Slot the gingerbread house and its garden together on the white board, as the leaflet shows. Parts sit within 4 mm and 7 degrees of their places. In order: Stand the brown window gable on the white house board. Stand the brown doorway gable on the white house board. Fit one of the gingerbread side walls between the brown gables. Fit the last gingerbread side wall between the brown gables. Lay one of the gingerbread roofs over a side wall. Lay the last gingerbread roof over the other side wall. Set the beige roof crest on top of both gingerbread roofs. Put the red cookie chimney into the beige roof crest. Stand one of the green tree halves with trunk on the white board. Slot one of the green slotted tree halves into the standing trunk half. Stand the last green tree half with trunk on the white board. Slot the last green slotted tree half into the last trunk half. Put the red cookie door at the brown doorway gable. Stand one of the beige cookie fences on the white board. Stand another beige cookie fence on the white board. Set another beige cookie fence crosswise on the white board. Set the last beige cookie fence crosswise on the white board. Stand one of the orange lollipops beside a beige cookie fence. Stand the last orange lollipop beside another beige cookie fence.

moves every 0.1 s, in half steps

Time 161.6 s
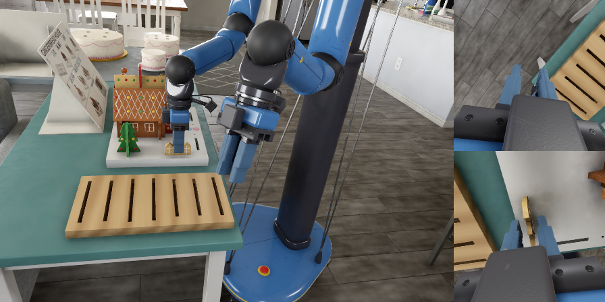C530 R485627464500600500481500598026e523552533 L518586374481594472438510577026e572557453

R501494502
R503470503
R503446507497500499500
R501436523496500500500
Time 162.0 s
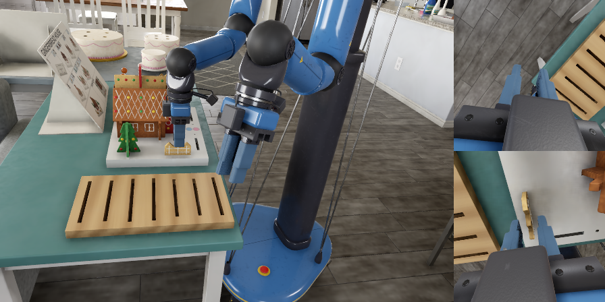C530 R485621465500600499481501598026e524553535 L518586374481594472438510577026e572557453

R500438545
R495444564498500501500
R491454581
R487464593
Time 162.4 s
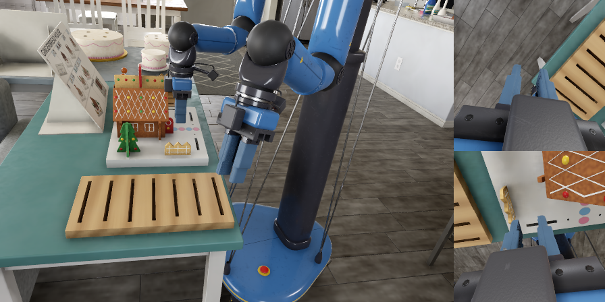C530 R484608478500600497481503598026e529556546 L518586374481594472438510577026e572557453

R484470603
R482478608503500501500
R480486609
R478494609
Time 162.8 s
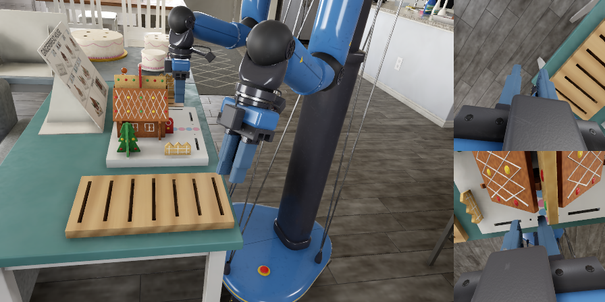C530 R481603501500600497481503598026e537558558 L518586374481594472438510577026e572557453

R477500610
R477504610
R477508610
R477512610503500501500
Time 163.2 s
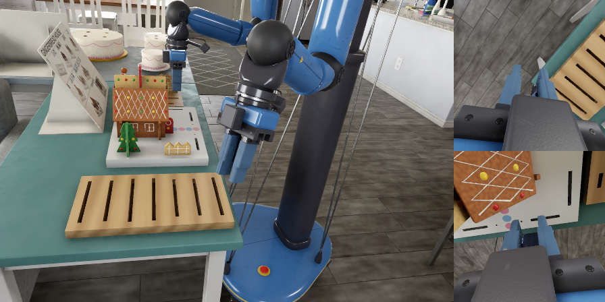C530 R475603525500600497481503598026e545557563 L518586374481594472438510577026e572557453

R474514609504500500500
R474516609
R476518608
R476520608
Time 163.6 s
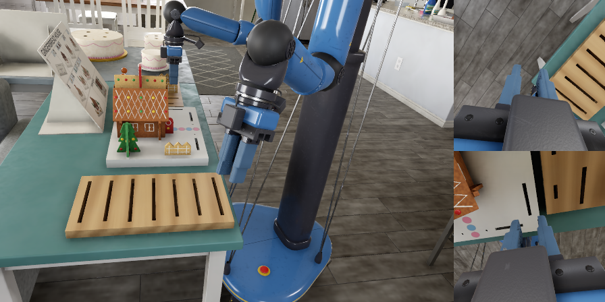C530 R470607549500600498481502598026e549557561 L518586374481594472438510577026e572557453

R473522607504500500500
R473524607
R475524606
R476526597
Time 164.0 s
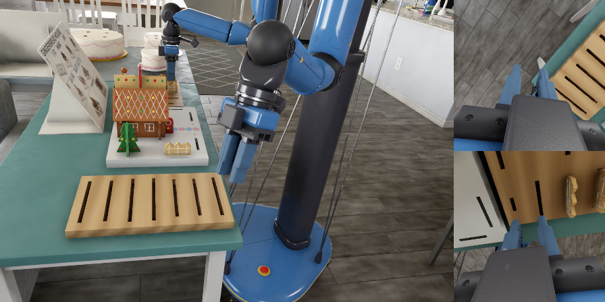C530 R464612572500600499481501598026e543558559 L518586374481594472438510577026e572557453

R478526586
R483526571
R489524554
R495516530
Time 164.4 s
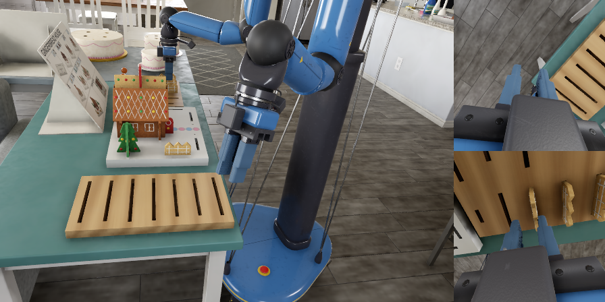C530 R461617587500600499481501598026e536558560 L518586374481594472438510577026e572557453

R497508510
hold
hold
hold
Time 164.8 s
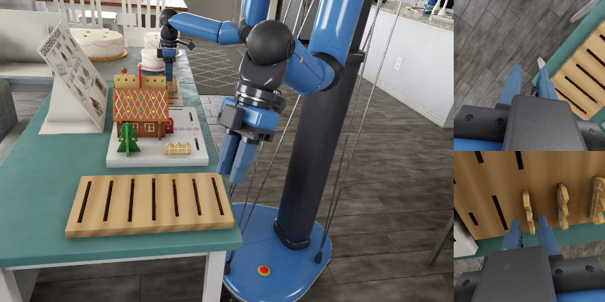C530 R460618589500600500481500598026e535558561 L518586374481594472438510577026e572557453

R500516500
R500532500
R500536500
R500532500
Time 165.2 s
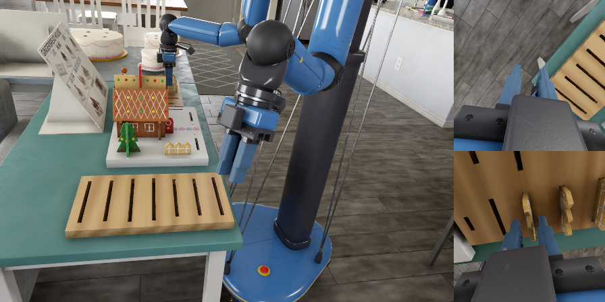C530 R460623589500600500481500598026e535558561 L518586374481594472438510577026e572557453

R500522500
R500512500
hold
hold
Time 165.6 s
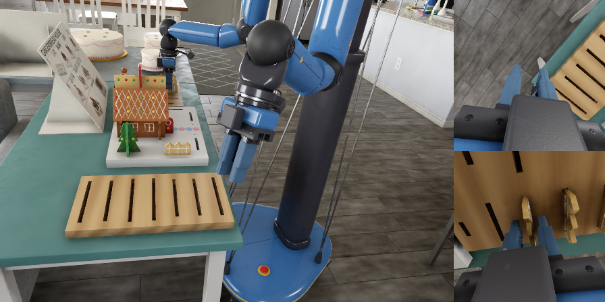C530 R460627588500600500481500598026e535558561 L518586374481594472438510577026e572557453

R501500502500500500482
hold
R500498500
hold
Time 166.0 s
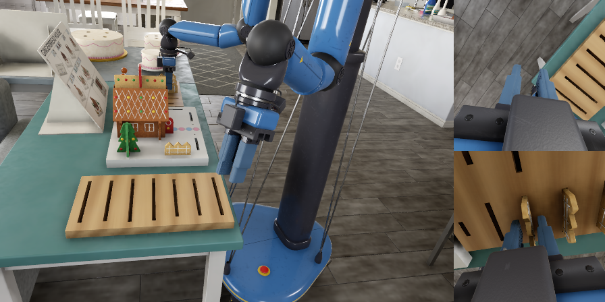C530 R460627589500600500481500598018e535558561 L518586374481594472438510577026e572557453

hold
hold
hold
hold
R500488500
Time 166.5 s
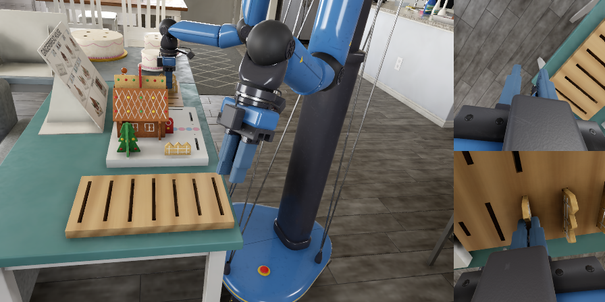C530 R460627589500600500481500598007e535558561 L518586374481594472438510577026e572557453

R500474500
R502458499
R502450495
R507458474
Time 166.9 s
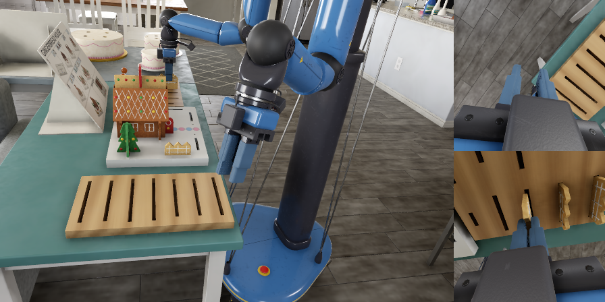C530 R461618587500600500482500598007e536558561 L518586374481594472438510577026e572557453

R512472448
R516484425
R521494410
R522502401
